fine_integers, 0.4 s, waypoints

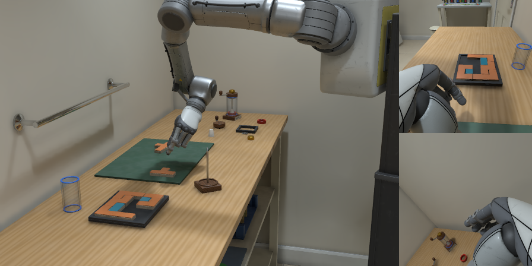R 293 -485 402, 70 55 -47, 57 -82 -10, 104, tips 9 -10 133, 25 112 135, 7 113 135, -11 113 131. L 547 293 108, 42 33 -84, 65 -76 2, 43, tips 12 -10 134, 16 -91 135, 6 -47 80, -11 -43 71. Base. Camera -468 1495 600, 57 -77 -27, -81 -59 -1
29314,-48520,40219,-23093,-6485,-13365,10370,876,-996,13308,2490,11223,13492,654,11267,13535,-1139,11307,13135,54666,29311,10801,-26806,-10021,-7890,4256,1194,-1021,13424,1626,-9109,13540,649,-4686,8002,-1082,-4328,7125,0,0,0

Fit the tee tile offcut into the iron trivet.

29295,-48462,40257,-23094,-6508,-13384,10370,877,-993,13308,2491,11221,13493,655,11266,13535,-1140,11305,13136,54863,28217,5421,-28509,-5630,-9305,4279,1252,-993,13427,1627,-9125,13540,695,-4659,8031,-1081,-4328,7135,-2,21,-2
